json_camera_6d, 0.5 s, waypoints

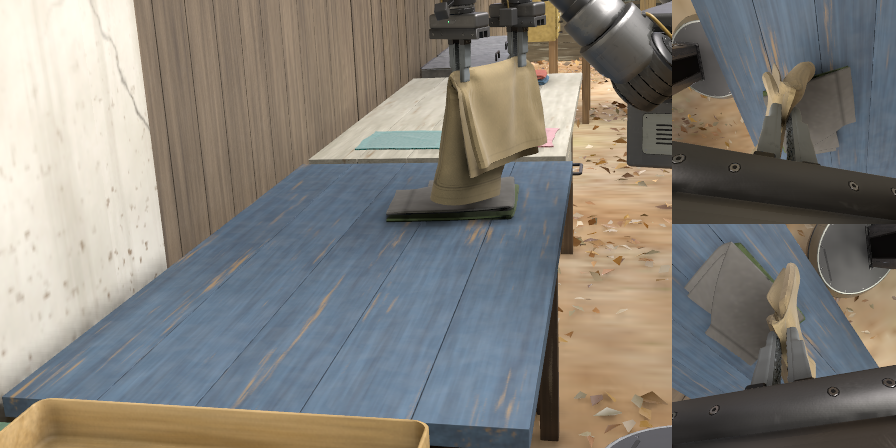R 386 -345 2055, 7 96 27, 75 13 -65, 8. L 245 -291 1907, 7 96 27, -75 -13 65, 8. Base. Camera 580, -7 -96 -27
{"right": {"position": [0.386, -0.345, 2.055], "rotation": [0.661, -0.252, 0.707, 0.747, 0.129, -0.653], "gripper": 0.008}, "left": {"position": [0.245, -0.291, 1.907], "rotation": [-0.661, 0.252, -0.707, -0.747, -0.129, 0.652], "gripper": 0.008}, "base": [0.000, 0.000, 0.000]}

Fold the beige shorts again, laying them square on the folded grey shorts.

{"right": {"position": [0.385, -0.345, 2.053], "rotation": [0.656, -0.253, 0.711, 0.751, 0.131, -0.647], "gripper": 0.005}, "left": {"position": [0.245, -0.291, 1.905], "rotation": [-0.668, 0.250, -0.701, -0.741, -0.135, 0.658], "gripper": 0.005}, "base": [0.000, 0.000, 0.002]}
